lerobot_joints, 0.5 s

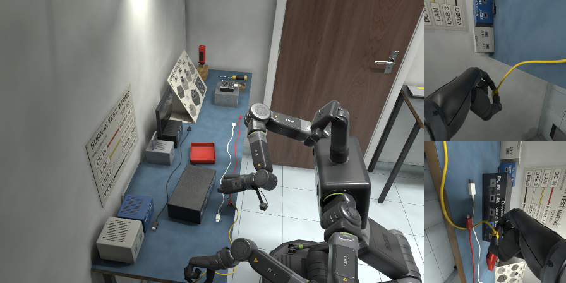R joints 120 0 -104 109 56 -105 65, 482 5 74, 31 -66 -68, 91 42 0, 4, tips 18 33 107, 18 58 109, 6 45 62, -10 43 56, -22 42 51. L joints 130 83 -119 118 42 -55 6, 543 466 76, 35 64 -68, -88 47 0, 4, tips 18 -33 106, 18 -59 108, 6 -45 62, -10 -43 56, -22 -42 51. Torso joints 151. Base. Camera 415 1005 1112, 11 -78 -62, -99 -15 2
{"right_j1.pos": 120.0, "right_j2.pos": 0.3, "right_j3.pos": -104.1, "right_j4.pos": 109.4, "right_j5.pos": 56.4, "right_j6.pos": -105.5, "right_j7.pos": 64.7, "right_grip.pos": 4, "right_thumb_x.pos": 17.7, "right_thumb_y.pos": 33.1, "right_thumb_z.pos": 106.8, "right_index_x.pos": 18.1, "right_index_y.pos": 58.4, "right_index_z.pos": 108.9, "right_middle_x.pos": 6.4, "right_middle_y.pos": 45.2, "right_middle_z.pos": 62.4, "right_ring_x.pos": -9.8, "right_ring_y.pos": 43.0, "right_ring_z.pos": 56.0, "right_little_x.pos": -21.9, "right_little_y.pos": 42.2, "right_little_z.pos": 50.7, "left_j1.pos": 130.1, "left_j2.pos": 83.5, "left_j3.pos": -118.6, "left_j4.pos": 117.6, "left_j5.pos": 41.6, "left_j6.pos": -55.3, "left_j7.pos": 6.2, "left_grip.pos": 4, "left_thumb_x.pos": 17.7, "left_thumb_y.pos": -33.0, "left_thumb_z.pos": 106.3, "left_index_x.pos": 18.1, "left_index_y.pos": -58.6, "left_index_z.pos": 108.2, "left_middle_x.pos": 6.4, "left_middle_y.pos": -45.1, "left_middle_z.pos": 62.1, "left_ring_x.pos": -10.5, "left_ring_y.pos": -42.9, "left_ring_z.pos": 55.6, "left_little_x.pos": -22.2, "left_little_y.pos": -42.2, "left_little_z.pos": 50.8, "t1.pos": 150.5, "forward.pos": 0.0, "left.pos": 0.0, "turn_left.pos": 0.0}

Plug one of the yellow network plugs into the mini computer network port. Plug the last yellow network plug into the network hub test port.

{"right_j1.pos": 121.3, "right_j2.pos": 4.2, "right_j3.pos": -104.2, "right_j4.pos": 114.7, "right_j5.pos": 49.2, "right_j6.pos": -91.0, "right_j7.pos": 53.4, "right_grip.pos": 0, "right_thumb_x.pos": 18.7, "right_thumb_y.pos": 44.1, "right_thumb_z.pos": 100.8, "right_index_x.pos": 20.1, "right_index_y.pos": 46.4, "right_index_z.pos": 101.9, "right_middle_x.pos": 6.4, "right_middle_y.pos": 45.2, "right_middle_z.pos": 62.5, "right_ring_x.pos": -9.9, "right_ring_y.pos": 43.0, "right_ring_z.pos": 56.1, "right_little_x.pos": -21.6, "right_little_y.pos": 42.1, "right_little_z.pos": 50.4, "left_j1.pos": 129.3, "left_j2.pos": 73.1, "left_j3.pos": -120.1, "left_j4.pos": 110.6, "left_j5.pos": 54.3, "left_j6.pos": -38.6, "left_j7.pos": -8.2, "left_grip.pos": 0, "left_thumb_x.pos": 18.6, "left_thumb_y.pos": -47.0, "left_thumb_z.pos": 98.4, "left_index_x.pos": 22.1, "left_index_y.pos": -42.6, "left_index_z.pos": 97.2, "left_middle_x.pos": 6.4, "left_middle_y.pos": -45.1, "left_middle_z.pos": 62.1, "left_ring_x.pos": -10.7, "left_ring_y.pos": -43.1, "left_ring_z.pos": 55.2, "left_little_x.pos": -21.8, "left_little_y.pos": -42.2, "left_little_z.pos": 51.0, "t1.pos": 154.8, "forward.pos": 0.1, "left.pos": 0.0, "turn_left.pos": 0.0}
